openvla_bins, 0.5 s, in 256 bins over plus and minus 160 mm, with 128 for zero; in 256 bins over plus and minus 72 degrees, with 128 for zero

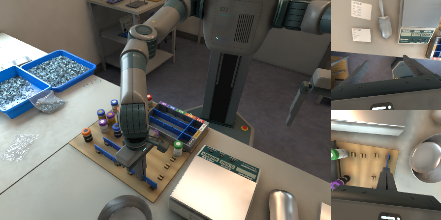R -80 214 735, 0 75 66, -58 54 -61, 2. L 421 48 625, 0 74 67, -93 -24 27, 128. Base. Camera 689, 0 -75 -67

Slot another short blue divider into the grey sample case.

155 65 140 128 158 155 0 128 128 128 128 128 128 255 128 128 128
